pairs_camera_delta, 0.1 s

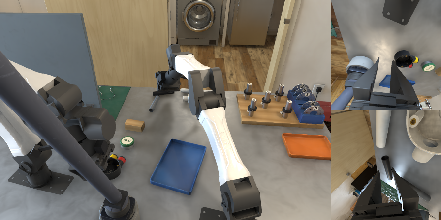R 25 -99 1139, -38 34 86, 16 94 -31, 33. L -220 175 700, 21 78 59, 13 -62 78, 33. Camera 1445, -3 -81 -58

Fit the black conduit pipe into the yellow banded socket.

R: position x=-3 y=+8 z=+11 rotation rx=+0.0 ry=-0.2 rz=+0.2 grip=-3 | L: position x=+8 y=-8 z=+13 rotation rx=+0.0 ry=+1.1 rz=+1.6
